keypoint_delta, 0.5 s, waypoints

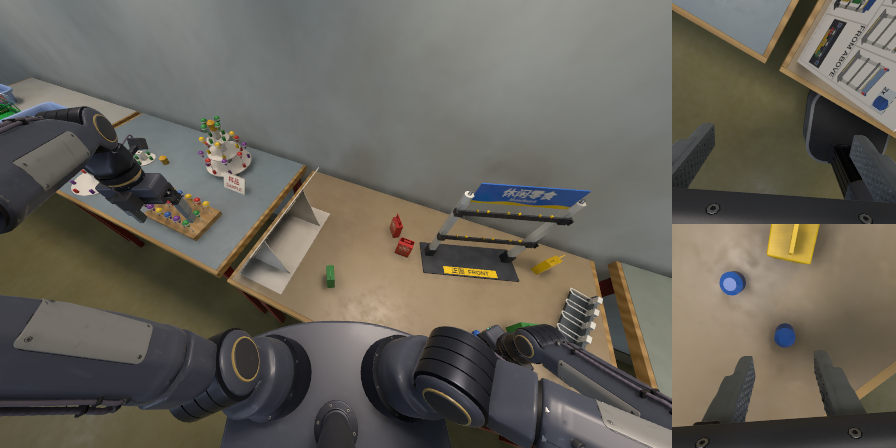R 429 753 69, 0 100 0, 41 0 -91, 48. L -411 429 327, 0 100 0, 100 0 0, 110. Base. Head 0 54. Camera 831, 0 81 58, 100 0 0

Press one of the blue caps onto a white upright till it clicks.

R501502499499500500500500500 L500500500 B500500500 E500500
